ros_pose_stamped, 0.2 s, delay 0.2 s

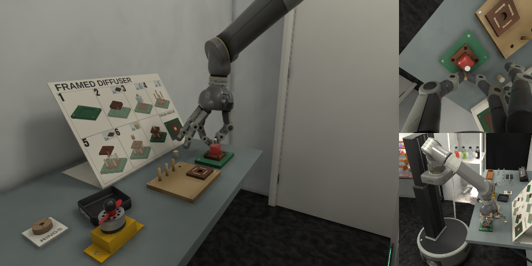R 620 -277 59, 6 9 -99, 52 85 10, 0, tips 0 -13 174, 30 94 176, 0 10 177, -30 106 171. Camera 179 242 306, 66 -68 -31, -73 -69 -2
pose: {position: {x: 0.6196, y: -0.2775, z: 0.0590}, orientation: {x: 0.272, y: 0.961, z: 0.050, w: 0.016}}
gripper: {position: 0.0005}
thumb: {thumb_x: 0.0000, thumb_y: -0.0133, thumb_z: 0.1745}
index: {index_x: 0.0303, index_y: 0.0944, index_z: 0.1761}
middle: {middle_x: 0.0000, middle_y: 0.0104, middle_z: 0.1771}
ring: {ring_x: -0.0303, ring_y: 0.1062, ring_z: 0.1714}

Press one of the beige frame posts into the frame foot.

pose: {position: {x: 0.6190, y: -0.2769, z: 0.0503}, orientation: {x: 0.272, y: 0.961, z: 0.050, w: 0.014}}
gripper: {position: 0.0000}
thumb: {thumb_x: 0.0000, thumb_y: 0.0088, thumb_z: 0.1631}
index: {index_x: 0.0303, index_y: 0.0940, index_z: 0.1763}
middle: {middle_x: 0.0000, middle_y: -0.0235, middle_z: 0.1572}
ring: {ring_x: -0.0303, ring_y: 0.1061, ring_z: 0.1715}
